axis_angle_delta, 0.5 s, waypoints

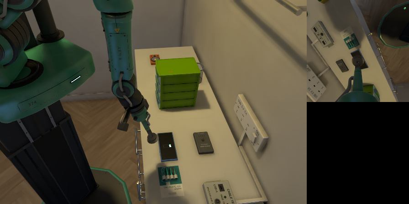R 336 243 948, 23 19 -96, -89 -35 -28, 40. Camera 659 -143 1610, -46 56 -69, 77 63 -1

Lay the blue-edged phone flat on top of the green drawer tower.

position: -0.9 7.5 -11.1; rotation: 0.39 0.25 -0.89 17.7
